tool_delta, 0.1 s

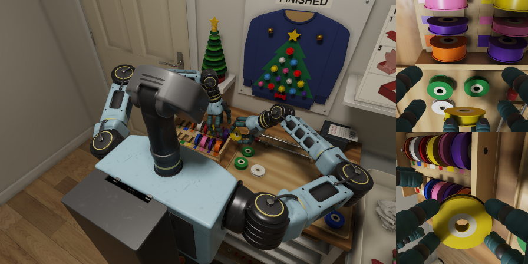R 140 674 742, -62 70 34, 62 71 -34, 40, tips 19 -28 130, 19 28 130, -19 30 131, -19 -30 131. L 73 659 772, 22 97 -12, 48 0 88, 73, tips 19 45 131, 19 -45 131, -19 -45 131, -19 44 131. Base. Camera 802, -3 66 75, 100 4 0

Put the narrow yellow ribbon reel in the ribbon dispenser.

R500500500500500500485t500512497i500480494m500478494r500523493 L468505503500485500501t500500500i500499500m500500500r500501500 B500500500
